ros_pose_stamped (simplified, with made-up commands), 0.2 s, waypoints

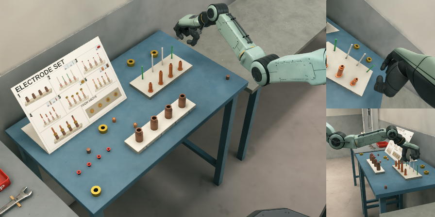R 725 -416 139, 9 -3 -100, 94 -32 10, 10, tips 22 36 129, 24 77 130, 8 52 90, -13 49 79. Base. Camera 171 1056 1402, 28 -62 -74, -91 -41 0
pose: {position: {x: 0.7253, y: -0.4160, z: 0.1393}, orientation: {x: 0.812, y: 0.581, z: 0.028, w: 0.041}}
gripper: {position: 0.0101}
thumb: {thumb_x: 0.0223, thumb_y: 0.0356, thumb_z: 0.1287}
index: {index_x: 0.0238, index_y: 0.0771, index_z: 0.1303}
middle: {middle_x: 0.0079, middle_y: 0.0523, middle_z: 0.0900}
ring: {ring_x: -0.0130, ring_y: 0.0486, ring_z: 0.0794}
base: {forward: 0.0000, left: 0.0000, turn_left: 0.000}

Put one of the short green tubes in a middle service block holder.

pose: {position: {x: 0.7264, y: -0.4160, z: 0.1384}, orientation: {x: 0.812, y: 0.581, z: 0.027, w: 0.040}}
thumb: {thumb_x: 0.0218, thumb_y: 0.0351, thumb_z: 0.1291}
index: {index_x: 0.0237, index_y: 0.0773, index_z: 0.1304}
middle: {middle_x: 0.0085, middle_y: 0.0524, middle_z: 0.0897}
ring: {ring_x: -0.0131, ring_y: 0.0486, ring_z: 0.0793}
base: {forward: 0.0400, left: 0.0000, turn_left: 0.000}
